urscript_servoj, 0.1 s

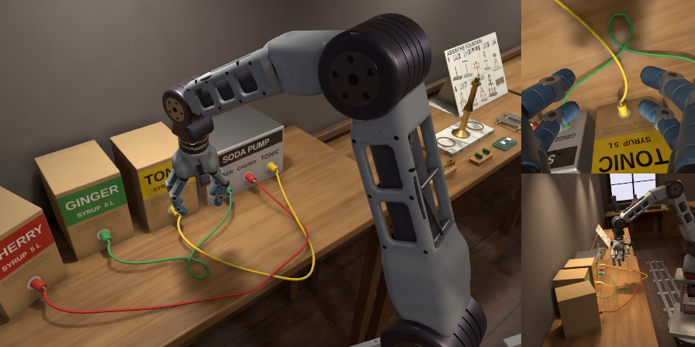R joints 57 17 103 -3 55 -59, 565 -451 1073, 1 -9 -100, 100 7 0, 60, tips 18 -38 147, 18 38 147, -18 39 147, -18 -39 146. Torso joints 405. Base. Camera 659 304 1682, -24 -77 -58, -95 30 0
servoj([0.9926, 0.3034, 1.7926, -0.0542, 0.9634, -1.0382])
rq_move(133)
set_thumb([0.018, -0.038, 0.147])
set_index([0.018, 0.038, 0.147])
set_middle([-0.018, 0.039, 0.147])
set_ring([-0.018, -0.039, 0.146])
set_torso([0.405])
set_base([0.000, 0.000, 0.0000])

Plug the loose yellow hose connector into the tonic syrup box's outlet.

halt
